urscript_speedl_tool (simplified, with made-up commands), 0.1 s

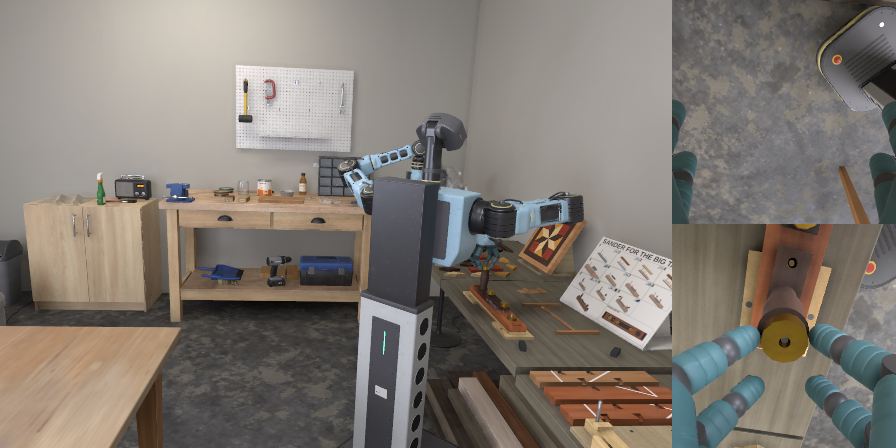R 594 517 1741, 0 100 0, -96 0 -28, 28, tips 18 -22 131, 19 22 131, -19 22 131, -19 -21 131. L 350 307 1944, 0 100 0, 15 0 -99, 112, tips 18 66 131, 19 -66 131, -19 -66 131, -19 66 131. Base. Camera 660, 1 21 98, 100 -4 0

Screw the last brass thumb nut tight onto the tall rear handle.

right: speedl(in_tool([0.000, 0.000, 0.000, 0.00, 0.00, 0.00]), a=5)
right: rq_move(208)
right: set_thumb([0.000, 0.034, 0.000])
right: set_index([0.000, -0.030, 0.000])
right: set_middle([0.000, -0.027, 0.000])
right: set_ring([0.000, 0.033, 0.000])
left: speedl(in_tool([0.000, 0.000, 0.000, 0.00, 0.00, 0.00]), a=5)
left: rq_move(1)
left: set_thumb([0.000, 0.000, 0.000])
left: set_index([0.000, 0.000, 0.000])
left: set_middle([0.000, 0.000, 0.000])
left: set_ring([0.000, 0.000, 0.000])
set_base([0.000, 0.000, 0.00])
